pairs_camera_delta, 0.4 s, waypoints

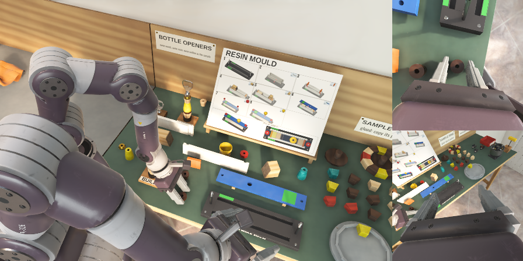R 119 213 657, 66 4 75, 60 56 -56, 94. L -47 220 1083, 44 73 53, -35 68 -64, 43. Base. Camera 961, 2 -68 -73

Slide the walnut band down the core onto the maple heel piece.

R: position x=+0 y=+0 z=+0 | L: position x=+0 y=-6 z=-5 rotation rx=+0.1 ry=-0.4 rz=+0.3 grip=-22
